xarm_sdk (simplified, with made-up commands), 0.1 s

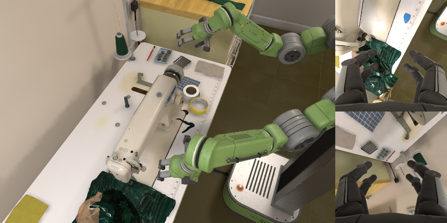R 653 -58 272, 63 -16 -76, 60 72 34, 79, tips 18 -51 148, 18 45 148, -18 45 148, -18 -45 149. L 437 510 207, 29 -3 -96, -88 -41 -25, 71, tips 18 48 147, 18 -40 147, -18 -40 147, -18 40 147. Camera 324 780 963, 27 -52 -81, -89 -46 0
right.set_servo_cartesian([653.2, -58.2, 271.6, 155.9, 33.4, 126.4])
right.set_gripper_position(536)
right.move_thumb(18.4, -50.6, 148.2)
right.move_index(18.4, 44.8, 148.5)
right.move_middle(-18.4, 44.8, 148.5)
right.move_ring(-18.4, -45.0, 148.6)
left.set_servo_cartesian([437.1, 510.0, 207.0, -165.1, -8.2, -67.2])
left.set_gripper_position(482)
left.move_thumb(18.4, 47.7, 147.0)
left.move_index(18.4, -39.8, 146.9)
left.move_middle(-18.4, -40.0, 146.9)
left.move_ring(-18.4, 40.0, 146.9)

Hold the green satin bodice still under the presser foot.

right.set_servo_cartesian([660.7, -62.3, 270.9, 165.4, 52.1, 145.6])
right.set_gripper_position(723)
right.move_thumb(18.4, -61.3, 146.1)
right.move_index(18.4, 61.3, 146.3)
right.move_middle(-18.4, 61.3, 146.3)
right.move_ring(-18.4, -62.3, 146.3)
left.set_servo_cartesian([442.1, 524.0, 185.9, -162.9, -2.8, -74.5])
left.set_gripper_position(388)
left.move_thumb(18.4, 38.7, 147.0)
left.move_index(18.4, -34.8, 146.9)
left.move_middle(-18.4, -35.0, 146.9)
left.move_ring(-18.4, 35.0, 146.9)
